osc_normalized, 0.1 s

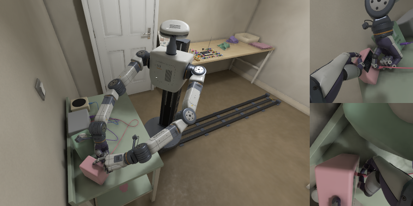R 782 -29 790, 48 71 -51, -15 -51 -85, 0, tips 16 36 106, 19 55 108, 6 45 63, -10 43 56, -22 41 51. L 791 26 848, 29 -36 -89, -57 68 -46, 0, tips 33 -78 94, 30 -115 119, 5 -40 64, -10 -37 59, -22 -37 54. Base. Camera 978 369 1598, -67 -34 -66, -49 87 5

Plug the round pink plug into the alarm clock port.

[-0.013, 0.002, 0.000, 0.000, 0.000, 0.000, 1.00, 0.000, 0.000, 0.000, 0.000, 0.000, 0.000, 0.000, 0.000, 0.000, 0.000, 0.000, 0.000, 0.000, 0.000, 0.000, 0.007, 0.000, 0.000, 0.000, 0.000, 0.000, 1.00, 0.000, 0.000, 0.000, 0.000, 0.000, 0.000, 0.000, 0.000, 0.000, 0.000, 0.000, 0.000, 0.000, 0.000, 0.000, 0.000, 0.000, 0.000]
